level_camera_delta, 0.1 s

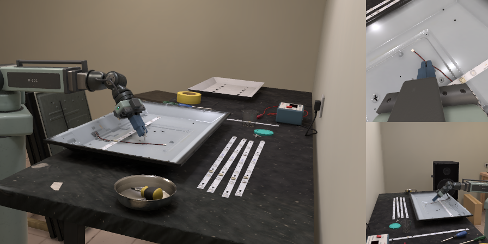R -116 387 1357, 53 71 -46, -65 0 -76, 3. Camera 433, 2 24 97, 100 -7 0

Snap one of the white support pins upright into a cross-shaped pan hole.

R499502500500500500497
